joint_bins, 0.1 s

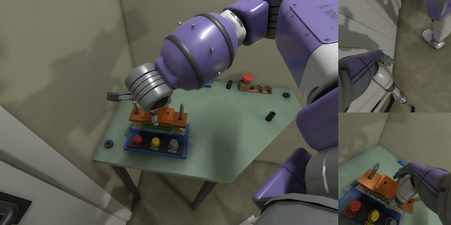R joints 127 48 -120 132 53 -94 133, 434 -209 922, 0 -1 -100, 71 -70 0, 66, tips 15 4 125, 22 91 126, 6 79 123, -10 40 66. L joints 2 14 -7 37 -1 -15 10, -34 331 403, -62 17 -76, -78 -7 62, 96, tips 15 12 123, 21 -106 124, 4 -106 125, -13 -107 122. Torso joints 430. Base. Head -36 50. Camera 149 -45 1308, 52 -38 -77, -59 -81 0

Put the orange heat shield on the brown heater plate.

128 128 128 129 128 127 129 184 128 125 127 127 130 128 128 124 118 128 128 128 128 128 128 127 129 129 128 255 128 128 128 128 128 128 128 128 128 128 128 128 128 128 128 128 128 128
